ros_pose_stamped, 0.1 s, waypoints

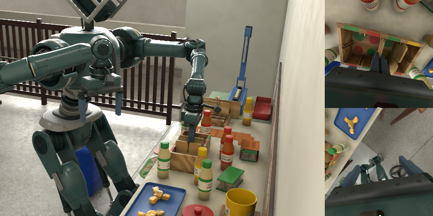R 359 -311 259, -1 -1 -100, -35 -94 1, 110. L 494 46 83, -1 1 -100, 28 -96 -1, 3. Base. Camera 1101 -1166 703, -49 80 -35, 84 54 5
right_pose: {position: {x: 0.3586, y: -0.3113, z: 0.2592}, orientation: {x: 0.984, y: -0.177, z: -0.002, w: 0.004}}
right_gripper: {position: 0.1100}
left_pose: {position: {x: 0.4945, y: 0.0462, z: 0.0826}, orientation: {x: -0.990, y: -0.140, z: 0.004, w: 0.004}}
left_gripper: {position: 0.0031}
base: {forward: 0.0000, left: 0.0000, turn_left: 0.000}

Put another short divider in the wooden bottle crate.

right_pose: {position: {x: 0.3582, y: -0.3103, z: 0.2595}, orientation: {x: 0.985, y: -0.172, z: -0.005, w: 0.004}}
left_pose: {position: {x: 0.4944, y: 0.0462, z: 0.0835}, orientation: {x: -0.990, y: -0.139, z: 0.000, w: 0.003}}
left_gripper: {position: 0.0181}
base: {forward: -0.0002, left: 0.0000, turn_left: 0.000}
